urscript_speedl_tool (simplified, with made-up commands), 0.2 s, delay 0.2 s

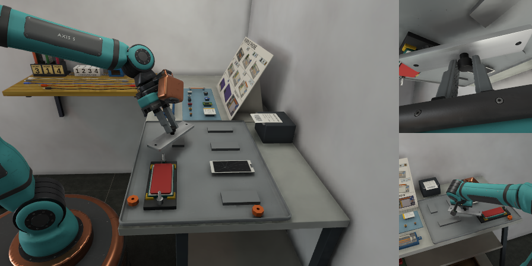R -78 377 707, 47 84 -28, 52 0 85, 22. Camera 473, 1 49 87, 100 -3 0

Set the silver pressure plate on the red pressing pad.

speedl(in_tool([-0.047, -0.155, 0.012, -0.30, 0.00, -0.47]), a=5)
rq_move(218)
